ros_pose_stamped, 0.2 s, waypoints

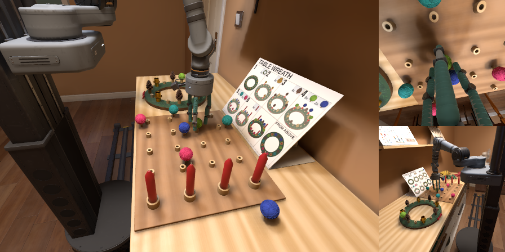R 490 -80 56, 0 0 -100, 53 -85 0, 60. Base. Camera 309 -669 457, 20 80 -56, 97 -23 3
pose: {position: {x: 0.4902, y: -0.0800, z: 0.0557}, orientation: {x: 0.961, y: 0.278, z: 0.000, w: 0.002}}
gripper: {position: 0.0602}
base: {forward: 0.0000, left: 0.0000, turn_left: 0.000}

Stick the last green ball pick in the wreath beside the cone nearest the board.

pose: {position: {x: 0.4898, y: -0.0797, z: 0.0553}, orientation: {x: 0.961, y: 0.278, z: 0.000, w: 0.002}}
gripper: {position: 0.0402}
base: {forward: 0.0000, left: 0.0001, turn_left: 0.000}
